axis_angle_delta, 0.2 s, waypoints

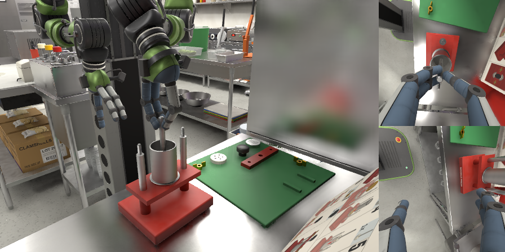R 224 -226 1037, 43 -1 -90, 90 -3 43, 126, tips 0 -75 146, 12 74 147, -12 74 147. L 480 -225 1104, 0 0 -100, 100 4 0, 0, tips 0 10 145, 12 -8 147, -12 -7 147. Camera 897 -526 1307, -68 62 -39, 67 74 -1

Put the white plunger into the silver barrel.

right position: 0.0 0.0 0.0; index: 0.0 0.0 0.0; middle: 0.0 0.0 0.0
left position: 0.0 -0.1 -0.5; rotation: -0.64 -0.77 -0.07 0.1; gripper: 0.0; thumb: 0.0 -0.5 -0.2; index: 0.0 0.4 -0.2; middle: 0.0 0.4 -0.2
